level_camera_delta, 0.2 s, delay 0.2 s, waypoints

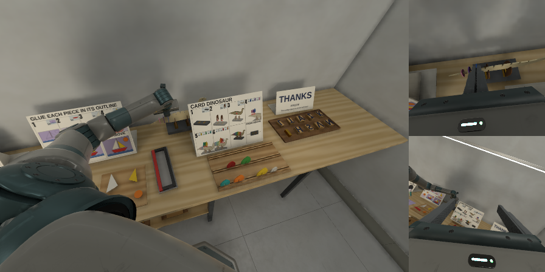R 477 129 60, -53 7 84, 82 -21 54, 128. L -220 637 711, -16 83 53, 96 -1 30, 2. Base. Head 27 49. Camera 776, 0 76 65, 100 0 0

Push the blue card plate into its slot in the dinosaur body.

R501500500 L500500500500501500503 B500500500 E498497
